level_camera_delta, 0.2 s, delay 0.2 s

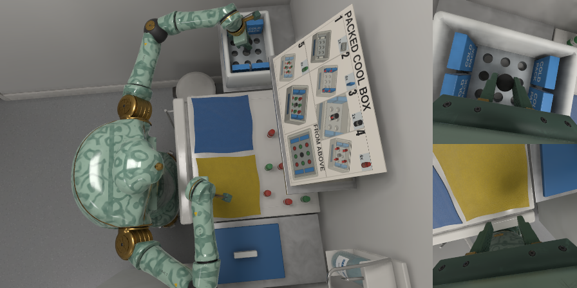R -48 1125 46, 0 100 0, 5 0 -100, 50. L 134 1152 673, 43 90 3, 9 0 -100, 31. Base. Camera 1277, 0 98 21, 100 0 0

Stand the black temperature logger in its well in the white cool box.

R500500500500500500500 L499515500500500500490 B500500500
